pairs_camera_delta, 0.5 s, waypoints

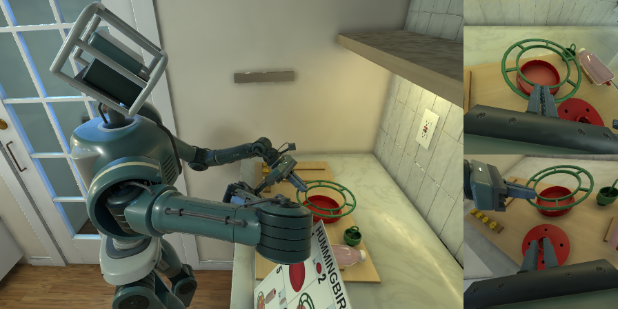R 139 177 863, 62 30 73, 62 38 -68, 12. L 256 119 946, 70 71 -10, -55 45 -71, 5. Base. Camera 687, -6 -86 -50

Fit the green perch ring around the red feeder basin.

R: position x=+0 y=+0 z=+0 | L: position x=-1 y=+4 z=+3 rotation rx=+0.1 ry=+0.4 rz=+0.2 grip=-5 | base forward=+0 left=+0 turn_left=+0.0
